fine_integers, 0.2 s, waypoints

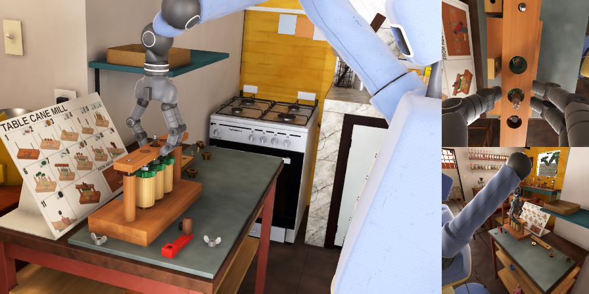R 657 158 204, -1 1 -100, -98 -17 0, 42, tips 0 -32 176, 15 32 177, -15 33 177. Base. Camera -29 1018 573, 47 -82 -32, -85 -52 6
65726,15835,20445,-24037,20160,178,4158,0,-3159,17552,1517,3246,17714,-1517,3251,17743,0,0,0

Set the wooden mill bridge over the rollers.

65648,15855,19055,-24045,20169,170,2685,0,-706,16678,1517,1261,17145,-1517,1166,17155,-5,4,-2
